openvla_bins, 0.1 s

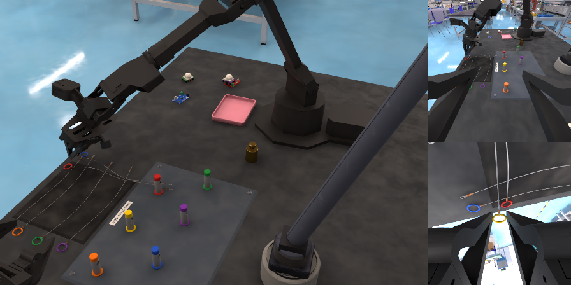R -317 21 1023, -56 61 55, -40 39 -83, 19. L -262 133 640, 36 -25 90, 91 30 -28, 66. Camera 677, 0 -79 -61

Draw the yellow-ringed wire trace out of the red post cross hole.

128 128 128 128 127 128 65 128 128 128 128 128 128 255
